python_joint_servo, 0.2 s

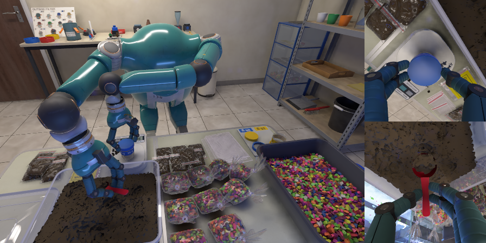R joints 92 52 -24 73 71 -101 -114, 666 -237 147, 13 26 -96, -80 60 5, 8, tips 0 -13 144, 12 13 147, -12 13 146. L joints 125 4 -73 67 -96 93 41, 434 -211 106, 2 2 -100, 67 -75 0, 53, tips 0 35 146, 12 -35 147, -12 -35 147. Torso joints 268. Base. Camera 1019 -131 576, -80 19 -56, 24 97 -1
right.servo_j([1.605, 0.915, -0.415, 1.266, 1.236, -1.767, -1.986])
right.gripper.move(0.008)
right.move_thumb(0.000, -0.013, 0.144)
right.move_index(0.012, 0.013, 0.147)
right.move_middle(-0.012, 0.013, 0.146)
left.servo_j([2.189, 0.071, -1.274, 1.164, -1.674, 1.616, 0.712])
left.gripper.move(0.053)
left.move_thumb(0.000, 0.035, 0.146)
left.move_index(0.012, -0.035, 0.147)
left.move_middle(-0.012, -0.035, 0.147)
torso.move(0.268)
base.move(0.000, 0.000, 0.000)

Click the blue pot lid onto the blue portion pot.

right.servo_j([1.605, 0.915, -0.415, 1.267, 1.235, -1.767, -1.986])
right.gripper.move(0.000)
right.move_thumb(0.000, 0.010, 0.132)
right.move_index(0.012, -0.005, 0.138)
right.move_middle(-0.012, -0.008, 0.136)
left.servo_j([2.174, 0.079, -1.265, 1.165, -1.666, 1.604, 0.701])
left.gripper.move(0.038)
left.move_thumb(0.000, 0.021, 0.143)
left.move_index(0.012, -0.025, 0.145)
left.move_middle(-0.012, -0.024, 0.145)
